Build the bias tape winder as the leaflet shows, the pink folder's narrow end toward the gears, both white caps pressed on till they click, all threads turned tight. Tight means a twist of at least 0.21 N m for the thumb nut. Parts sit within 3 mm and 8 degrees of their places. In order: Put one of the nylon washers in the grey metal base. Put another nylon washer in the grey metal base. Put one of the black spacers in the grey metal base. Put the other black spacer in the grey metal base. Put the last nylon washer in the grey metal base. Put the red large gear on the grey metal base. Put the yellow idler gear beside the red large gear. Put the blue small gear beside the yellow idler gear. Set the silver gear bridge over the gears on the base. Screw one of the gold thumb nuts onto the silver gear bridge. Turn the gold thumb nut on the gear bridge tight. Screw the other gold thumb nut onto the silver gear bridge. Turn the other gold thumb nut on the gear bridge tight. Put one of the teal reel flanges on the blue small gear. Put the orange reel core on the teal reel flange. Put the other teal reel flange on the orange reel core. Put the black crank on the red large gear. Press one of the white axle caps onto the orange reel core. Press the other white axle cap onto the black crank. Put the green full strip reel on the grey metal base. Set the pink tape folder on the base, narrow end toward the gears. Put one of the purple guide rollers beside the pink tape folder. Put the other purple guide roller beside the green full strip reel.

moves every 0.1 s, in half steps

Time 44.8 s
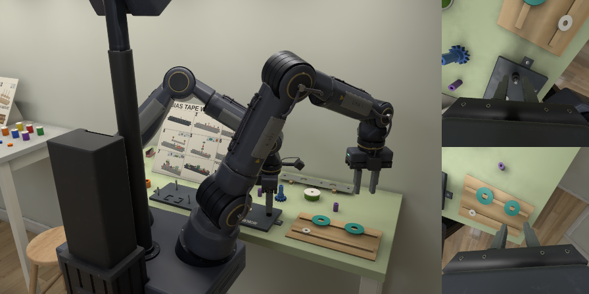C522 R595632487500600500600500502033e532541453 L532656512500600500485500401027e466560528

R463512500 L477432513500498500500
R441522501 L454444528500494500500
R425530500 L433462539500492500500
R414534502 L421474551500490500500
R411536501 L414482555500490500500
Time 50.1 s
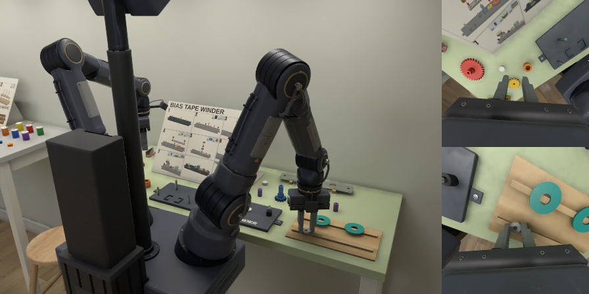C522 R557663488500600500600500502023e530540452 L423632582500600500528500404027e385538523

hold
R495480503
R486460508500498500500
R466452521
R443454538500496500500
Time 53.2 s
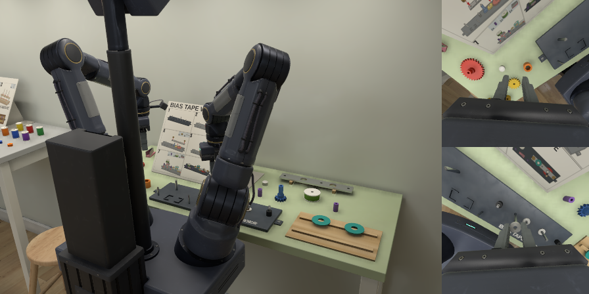C522 R493642533500600500598500519023e524540476 L423632582500600500528500404027e385538523

R501510497
R501520497
R499522498e507508517
R499520498
R501530497
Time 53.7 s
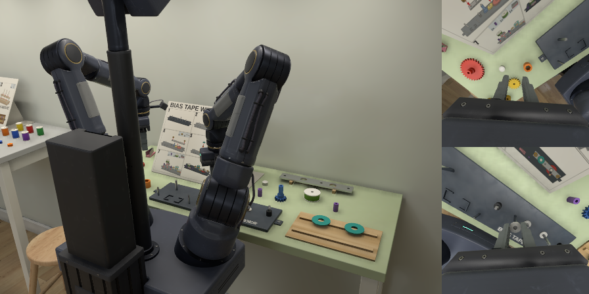C522 R493648533500600500598500519023e525541479 L423632582500600500528500404027e385538523

R501542497
R501552497
R499554498
R499548498
R501536497
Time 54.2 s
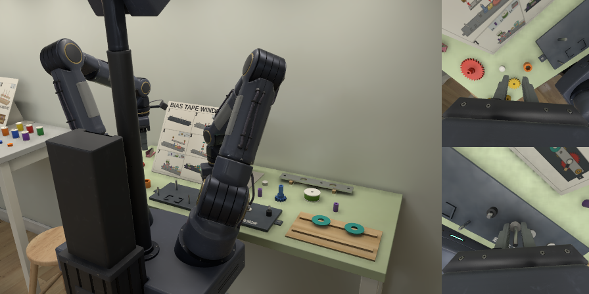C522 R493661533500600500598500519022e524545490 L423632582500600500528500404027e385538523

R501518497
hold
hold
hold
R502500499500500500511
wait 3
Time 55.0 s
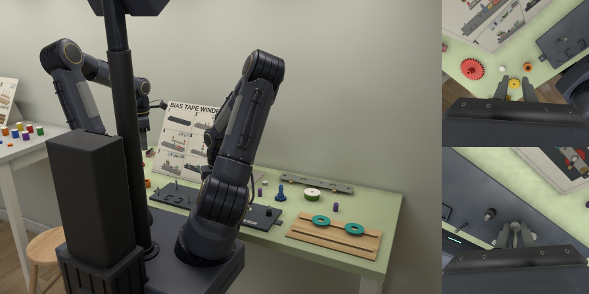C522 R493663533500600500598500519023e524545492 L423632582500600500528500404027e385538523

hold
R499498498
hold
hold
hold
R501476497 L491504512500500500505
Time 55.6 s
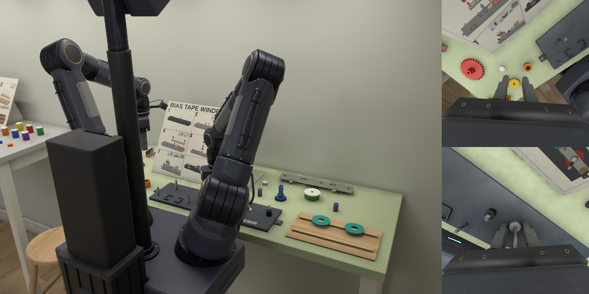C522 R493663533500600500598500519033e524545492 L423632582500600500528500404027e385538523

R501452497 L481512529
R499430498 L470522549
R503420496 L461528562
R518420490 L455532571
R539432483 L452532575
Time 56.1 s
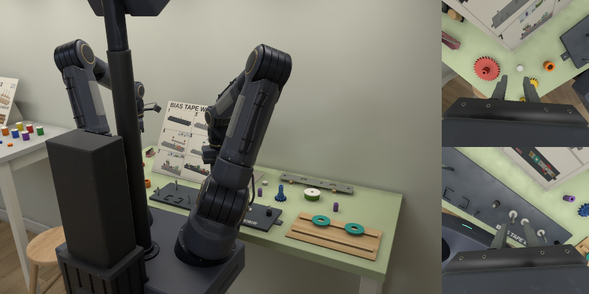C522 R495643532500600500598500519033e525540476 L413639599500600499528499404032e390540534

R566452470 L452534575
R586470462 L456534570503500501500
R598482455 L461532562
R600488454 L468532550
R599492456 L480532529
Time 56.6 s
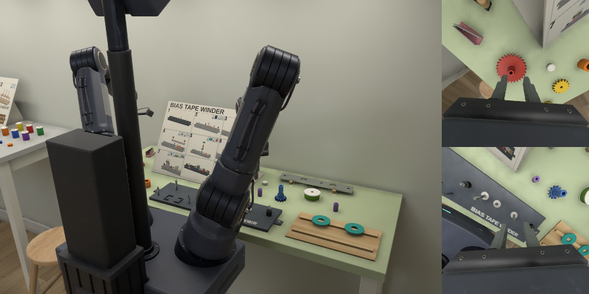C522 R520636522499600500598500519033e526539455 L403649616500600500528500404032e393547550

R601492456 L490530515
R601490456 L497518506
R601490456
R599490456
R604490456
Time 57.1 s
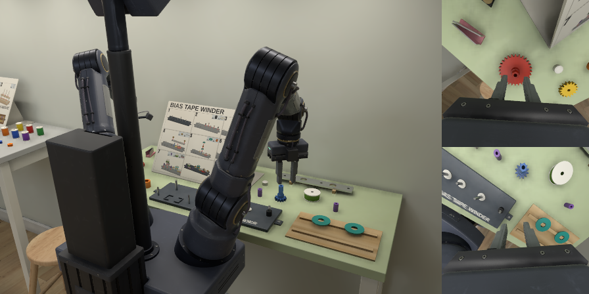C522 R548634510499600500598501519033e523538445 L402652617500600500528500404032e394549553

R603490455
R601490456
R599490456
R596492458
R576494467
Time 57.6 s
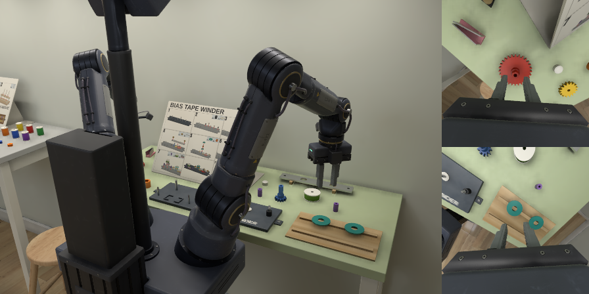C522 R574631498499600500598501519033e525539447 L402652617500600500528500404032e394549553

R553494475
R529496486
hold
hold
hold
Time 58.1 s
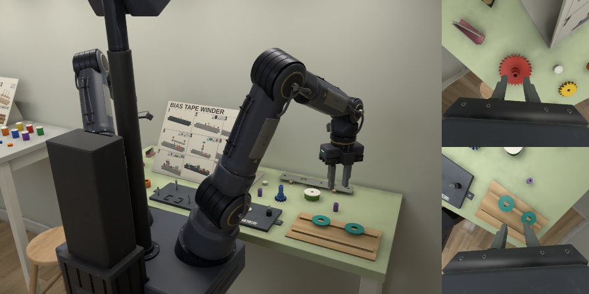C522 R580631496500600500598500519033e527539449 L402652617500600500528500404032e394549553

hold
hold
R497498499
hold
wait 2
L501518497
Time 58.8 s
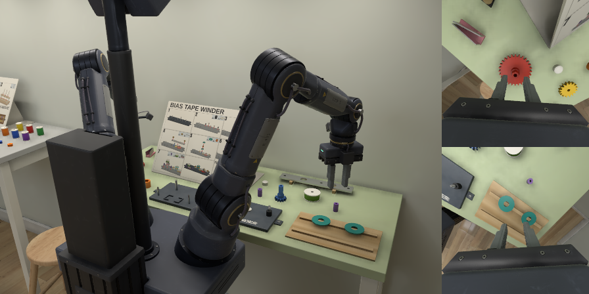C522 R580631496500600500598500519033e527539448 L402652617500600500528500404032e394549553

L501536497
L499540498
L500532500
L499518498
hold
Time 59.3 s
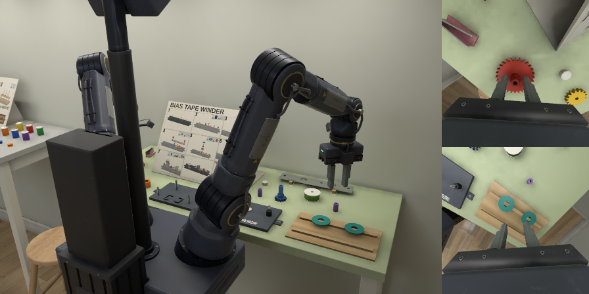C522 R580631496500600500598500519033e527539448 L402661617500600500528500404032e395552557

L499498498
L499498498500500500476
hold
hold
hold
hold
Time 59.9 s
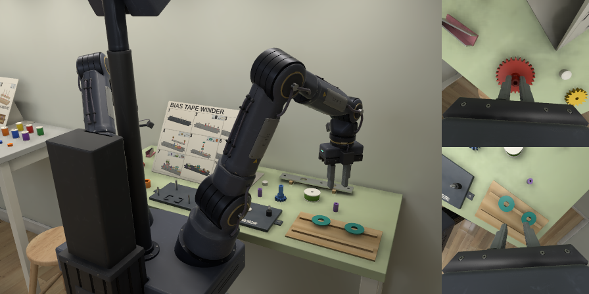C522 R580631496500600500598500519033e527539448 L402661617500600500528500404016e395552557

hold
hold
hold
L499476498
L498454492500496500500
L486444467500488500500
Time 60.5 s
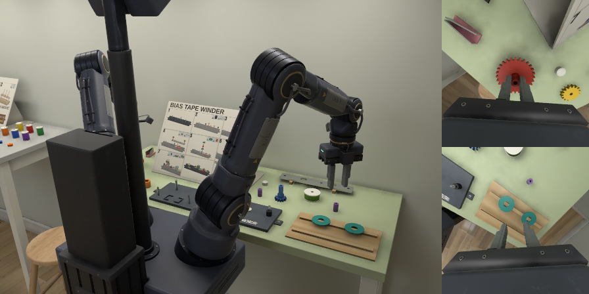C522 R580631496500600500598500519033e527539448 L401655616500600500530500405016e394550555

L478452439500478500500
L495466425500470500500
L522480419500464500500
L551486424500464500500
L575486429497464499500
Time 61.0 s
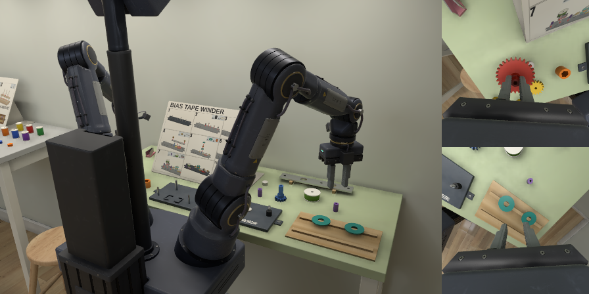C522 R580631496500600500598500519033e527539449 L407648596500600501558501418016e390541537

L587486434497464499500
L588486435499464498500
L589486434500464500500
L589486435500464500500
L589488437499464498500
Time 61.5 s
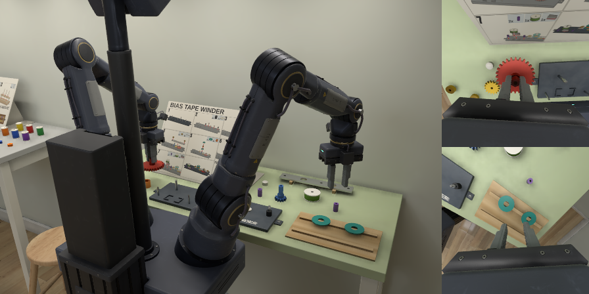C522 R580631496500600500598500519033e527539449 L432644579499600501582501442016e391539530

L590486436499464498500
L590486436499464498500
L590486436499464498500
L589488435499464498500
L590486436499464498500
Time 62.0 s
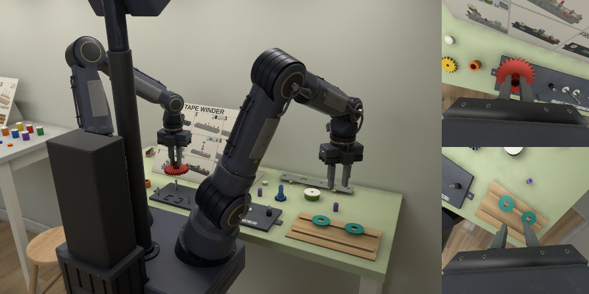C522 R580631496500600500598500519033e527539449 L456641561500600500596501472016e398538531

L589486437499464498500
L589486435499464498500
L586488436500464500500
L589486437499464498500
L590486436499464498500
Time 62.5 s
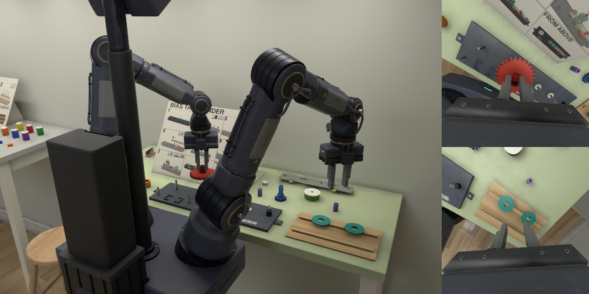C522 R580631496500600500598500519033e527539449 L481638544500600500600500506016e414537531

L589486437499464498500
L589486437500464500500
L589486437500464500500
L583490440501466497500
L578496443501468497500
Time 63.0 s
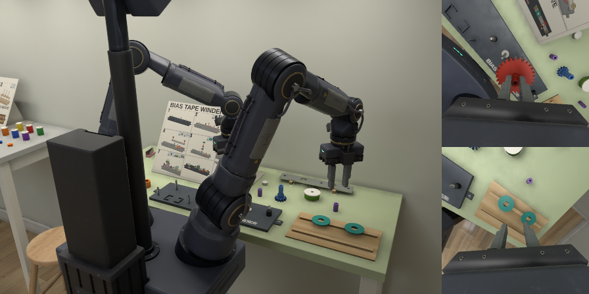C522 R580631496500600500598500519033e527539449 L506635527500600501592500539016e434540525

L565506453499474498500
L554518461499478498500
L534532474499486498500
L515538490499494498500
L503524496
